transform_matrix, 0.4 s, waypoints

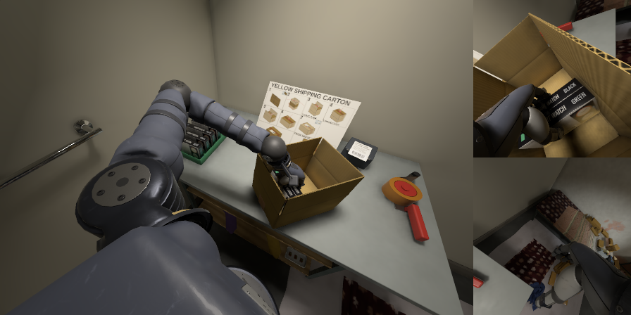R 598 -378 1059, -6 14 -99, 40 -90 -15, 90, tips 15 -6 124, 21 99 125, 4 99 125, -13 99 122, -28 100 105. L 449 161 871, -14 -2 -99, -88 46 12, 54, tips 16 -15 124, 21 -84 126, 4 -84 125, -12 -83 121, -27 -85 109. Base. Head 48 48. Camera 104 59 1388, 45 50 -74, 74 -67 0
right matrix: 0.916 0.398 -0.059 0.598 0.402 -0.905 0.140 -0.378 0.002 -0.152 -0.988 1.059; gripper: 0.090; thumb: 0.015 -0.006 0.124; index: 0.021 0.099 0.125; middle: 0.004 0.099 0.125; ring: -0.013 0.099 0.122; little: -0.028 0.100 0.105
left matrix: -0.454 -0.880 -0.140 0.449 -0.888 0.460 -0.016 0.161 0.078 0.117 -0.990 0.871; gripper: 0.054; thumb: 0.016 -0.015 0.124; index: 0.021 -0.084 0.126; middle: 0.004 -0.084 0.125; ring: -0.012 -0.083 0.121; little: -0.027 -0.085 0.109
base: 0.000 0.000 0.000
head: 0.839 0.836

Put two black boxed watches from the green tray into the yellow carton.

right matrix: 0.915 0.398 -0.058 0.597 0.403 -0.905 0.140 -0.378 0.004 -0.152 -0.988 1.060; thumb: 0.015 -0.005 0.124; ring: -0.012 0.100 0.122
left matrix: -0.452 -0.876 -0.167 0.434 -0.889 0.458 0.000 0.169 0.076 0.148 -0.986 0.858; gripper: 0.039; thumb: 0.016 -0.034 0.121; index: 0.020 -0.075 0.125; middle: 0.004 -0.077 0.123; ring: -0.012 -0.082 0.121
